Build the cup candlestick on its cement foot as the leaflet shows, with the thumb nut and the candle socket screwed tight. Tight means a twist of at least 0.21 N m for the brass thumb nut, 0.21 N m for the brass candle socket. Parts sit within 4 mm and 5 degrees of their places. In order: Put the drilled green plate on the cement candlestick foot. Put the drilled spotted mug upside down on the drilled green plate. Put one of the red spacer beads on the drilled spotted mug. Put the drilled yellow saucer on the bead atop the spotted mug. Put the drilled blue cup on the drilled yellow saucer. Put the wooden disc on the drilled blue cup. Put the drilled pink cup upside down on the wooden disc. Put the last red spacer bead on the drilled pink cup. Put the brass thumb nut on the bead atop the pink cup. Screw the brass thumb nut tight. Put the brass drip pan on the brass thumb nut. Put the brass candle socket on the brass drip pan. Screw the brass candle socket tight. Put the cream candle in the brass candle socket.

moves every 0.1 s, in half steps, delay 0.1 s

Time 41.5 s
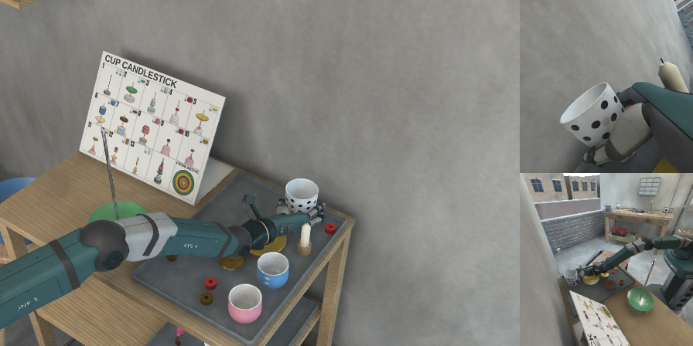C540 R537766539525521594597500474077t515503624i521603625m504587625e435714450

Rm500495500
Rt500508500i500496501m500498500
Rt501522499i499487503m500495499
Rt502534496i499479504m500490498
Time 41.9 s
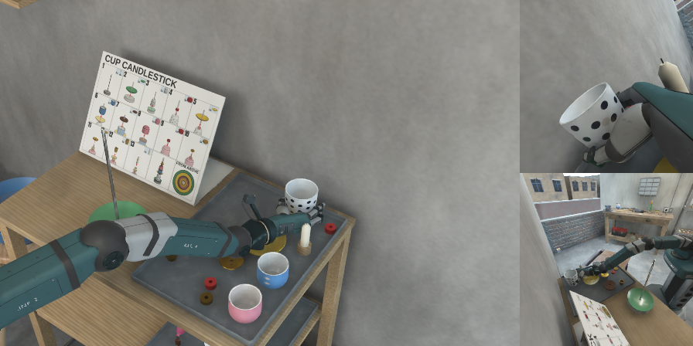C540 R537766539525521594597500474072t515505624i521601626m504584625e435715450

Rt502532495i499481502m500487497
Rt501533494i500479501m501482496
Rt502533494i500480501m501483497
Ri500484501
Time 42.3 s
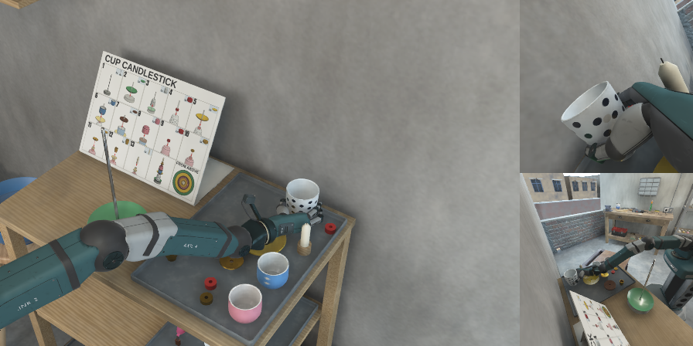C540 R537766539525521594597500474063t515510624i521592627m504584625e435715450

Ri500487501
R500496500
R500476500
R500452500
R498430499
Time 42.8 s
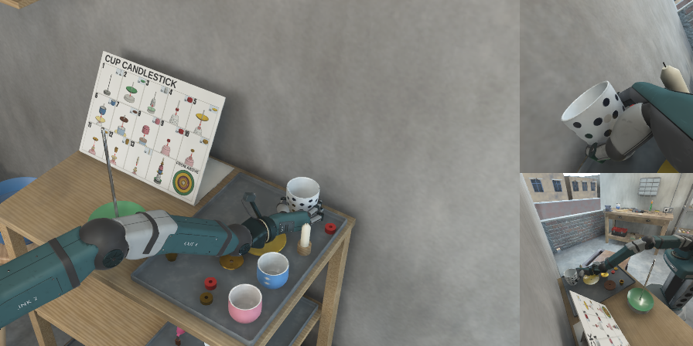C540 R537763539525521594597500474063t515510624i521592627m504585625e435713449

R498416499
R496406500497498497500
R489406502494498493500
R475410504488494487500
